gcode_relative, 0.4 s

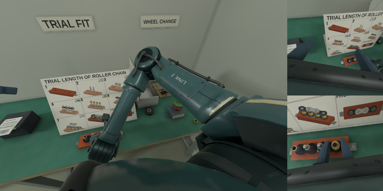R 392 -2 54, 69 -9 -72, -14 -99 0, 28. L 512 244 333, 56 -43 -71, -61 -80 1, 110. Base. Head -29 42. Camera 103 -40 509, 65 -35 -67, -48 -88 0

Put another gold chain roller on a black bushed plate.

T1 G91 G1 X-17.2 Y-4.2 Z83.4 A0.7 B2.6 C-2.7 S37.8
